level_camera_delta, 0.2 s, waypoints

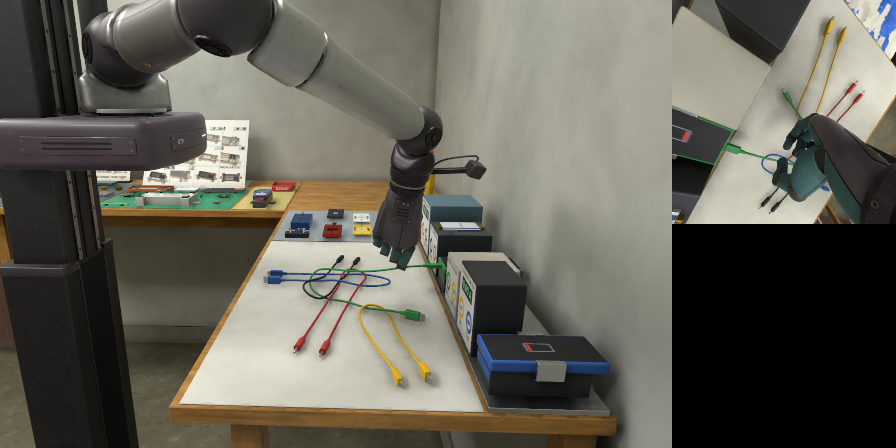R 124 282 828, 3 68 73, -23 72 -66, 5, tips 18 32 106, 18 62 108, 6 44 74, -10 40 66, -21 39 59. Base. Camera 377, 0 27 96, 100 0 0

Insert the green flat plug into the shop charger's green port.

R477495482467510506499t501500500i500500500m500500500r500500500l500500500 B500500500
